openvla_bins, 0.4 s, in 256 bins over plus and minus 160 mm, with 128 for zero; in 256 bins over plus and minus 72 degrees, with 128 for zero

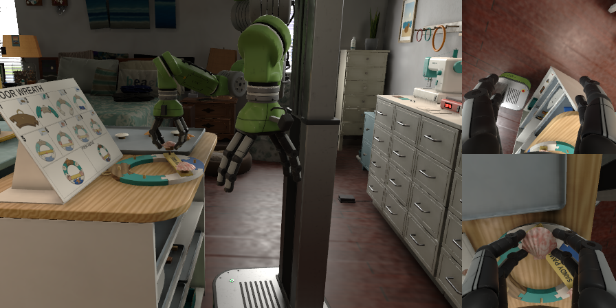R -204 -33 1259, -1 97 26, 99 5 -15, 42, tips 18 -29 147, 18 30 147, -18 28 146, -18 -28 147. L 56 46 738, -1 96 26, -91 10 -40, 126, tips 18 74 147, 18 -74 147, -18 -74 147, -18 74 147. Base. Camera 359, 1 -96 -26

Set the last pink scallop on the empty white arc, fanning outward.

128 137 131 128 128 128 55 128 128 128 128 128 128 128 128 128 128 128 128 128 128 128 128 128 128 255 128 128 128 128 128 128 128 128 128 128 128 128 128 128 128
